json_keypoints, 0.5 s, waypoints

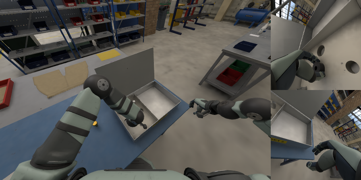R 401 -349 199, 1 0 -100, 100 -1 1, 31, tips 12 17 105, 20 61 105, 6 61 105, -8 34 55. L 441 4 42, 11 16 -98, -96 26 -7, 29, tips 12 -17 104, 20 -57 105, 5 -61 105, -8 -36 47. Base. Head 0 49. Camera 133 -3 684, 66 0 -75, 0 -100 0
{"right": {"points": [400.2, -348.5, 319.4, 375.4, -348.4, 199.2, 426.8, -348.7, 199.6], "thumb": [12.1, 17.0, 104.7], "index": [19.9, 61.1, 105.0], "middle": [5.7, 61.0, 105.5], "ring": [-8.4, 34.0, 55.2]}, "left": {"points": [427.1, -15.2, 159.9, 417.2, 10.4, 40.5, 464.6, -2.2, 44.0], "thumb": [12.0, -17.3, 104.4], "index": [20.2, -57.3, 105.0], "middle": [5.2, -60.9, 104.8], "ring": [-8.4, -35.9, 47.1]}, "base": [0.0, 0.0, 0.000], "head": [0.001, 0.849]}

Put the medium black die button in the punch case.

{"right": {"points": [400.2, -348.5, 319.3, 375.5, -348.5, 199.1, 426.7, -348.8, 199.5], "thumb": [12.3, 17.0, 104.7], "ring": [-8.4, 34.0, 55.3]}, "left": {"points": [426.3, -15.3, 160.3, 414.7, 10.8, 40.8, 465.5, -2.7, 44.5], "thumb": [11.9, -15.1, 104.7], "index": [20.3, -58.4, 105.0], "middle": [5.2, -62.0, 104.8], "ring": [-8.4, -35.6, 47.4]}}
